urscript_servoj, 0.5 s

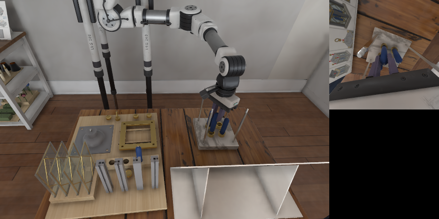R joints -83 94 99 77 84 83 66, 669 428 144, 0 0 -100, -86 -51 0, 20. Torso joints 672. Base. Camera 1172 167 646, -74 8 -67, 8 100 3
servoj([-1.4479, 1.6378, 1.7212, 1.3435, 1.4690, 1.4440, 1.1573])
rq_move(209)
set_torso([0.672])
set_base([0.000, 0.000, 0.0000])

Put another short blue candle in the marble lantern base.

servoj([-1.4504, 1.6172, 1.7316, 1.3418, 1.4807, 1.4225, 1.1605])
rq_move(255)
set_base([0.000, 0.000, 0.0001])
